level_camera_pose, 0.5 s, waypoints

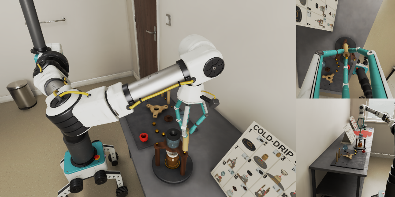R 115 457 443, 0 100 0, -100 0 -9, 16, tips 0 -11 199, 13 8 199, -14 8 199. Base. Camera 1497, -3 57 82, 100 5 0
R529614361500600500400500491016t500500500i500500500m500500500 B500500500

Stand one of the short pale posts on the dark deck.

R529616361500600500400500491001t500513496i477490490m525489489
